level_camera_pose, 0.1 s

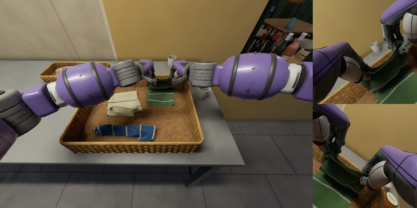R 81 351 471, -15 92 37, -19 -40 90, 0, tips 16 43 122, 21 57 125, 4 55 124, -13 53 122. L -25 350 473, 15 91 38, -21 40 -89, 0, tips 16 -41 125, 22 -54 127, 4 -50 126, -12 -45 120. Base. Head 0 49. Camera 465, 0 75 66, 100 0 0
R520588368485592537481460590000t500500500i500500500m500500500r500500500 L494587368515591538479540411000t500500500i500500500m500500500r500500500 B500500500 E500500

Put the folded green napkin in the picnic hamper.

R520590365t500507498i500493498m500499500 L494590366515591538479540411000t501482493i498513495m500506497
